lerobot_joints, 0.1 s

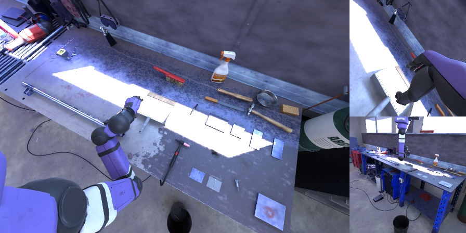R joints -107 -9 140 75 -71 -62, 21 371 1084, 8 19 -98, 6 98 19, 70, tips 15 5 122, 21 90 123, 4 90 123, -12 91 119, -27 91 104. Torso joints 447. Base. Head 83 69. Camera 207 56 1704, 4 36 -93, 99 -12 0
{"j1.pos": -106.9, "j2.pos": -9.3, "j3.pos": 139.8, "j4.pos": 75.1, "j5.pos": -71.2, "j6.pos": -62.4, "grip.pos": 75, "thumb_x.pos": 15.2, "thumb_y.pos": 5.1, "thumb_z.pos": 121.9, "index_x.pos": 21.0, "index_y.pos": 89.7, "index_z.pos": 122.7, "middle_x.pos": 4.2, "middle_y.pos": 90.2, "middle_z.pos": 123.1, "ring_x.pos": -12.3, "ring_y.pos": 90.6, "ring_z.pos": 119.2, "little_x.pos": -27.5, "little_y.pos": 90.9, "little_z.pos": 103.6, "t1.pos": 446.5, "forward.pos": 0.0, "left.pos": 0.0, "turn_left.pos": 0.0, "pan.pos": 83.2, "tilt.pos": 68.7}

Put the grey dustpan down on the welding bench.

{"done": true}
